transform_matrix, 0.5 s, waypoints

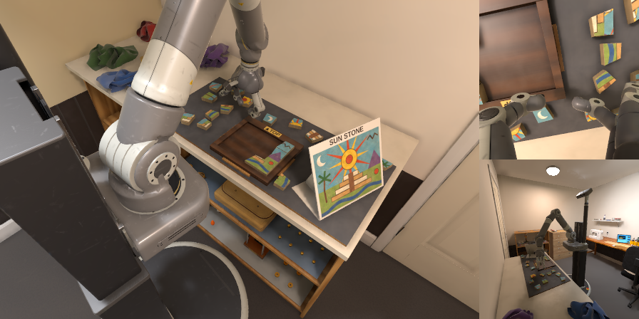R 541 210 892, 0 4 -100, 9 99 4, 42, tips 0 -34 158, 30 116 164, 0 31 160, -30 122 160. Base. Camera -64 -411 1570, 46 49 -74, 75 -66 3
matrix: -0.996 0.094 0.003 0.541 0.094 0.995 0.043 0.210 0.001 0.043 -0.999 0.892; gripper: 0.042; thumb: 0.000 -0.034 0.158; index: 0.030 0.116 0.164; middle: 0.000 0.031 0.160; ring: -0.030 0.122 0.160
base: 0.000 0.000 0.000

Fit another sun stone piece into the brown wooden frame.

matrix: -0.864 -0.502 -0.027 0.534 -0.503 0.863 0.041 0.307 0.003 0.049 -0.999 0.878; gripper: 0.041; index: 0.030 0.121 0.160; ring: -0.030 0.126 0.155
